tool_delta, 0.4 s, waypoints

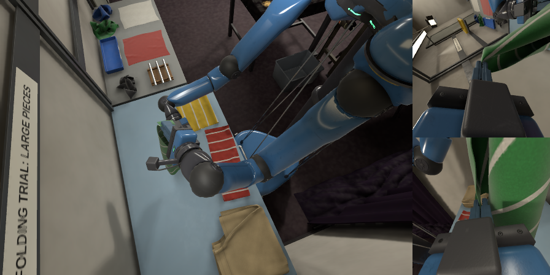R -104 751 289, 45 14 -88, -89 0 -45, 6. L -135 500 260, -54 35 77, -31 77 -56, 2. Base. Camera 1826, -4 91 41, 100 4 0

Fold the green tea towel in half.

R500500500500500500495 L500500500499499500499 B500500500
